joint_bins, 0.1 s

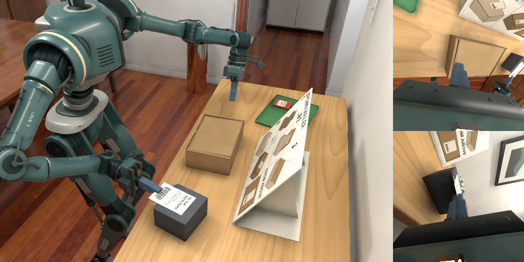R joints -6 64 -53 122 -63 -77 26, 387 -349 77, 95 -32 -5, 5 -1 100, 0. L joints 69 28 -62 80 84 -89 42, 536 97 159, -2 -35 -94, -6 -94 35, 0. Torso joints 428. Base. Camera 664 -1048 831, -18 79 -59, 97 23 1

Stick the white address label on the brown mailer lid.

128 131 130 134 131 127 125 0 128 128 128 128 128 128 128 0 128 128 128 128
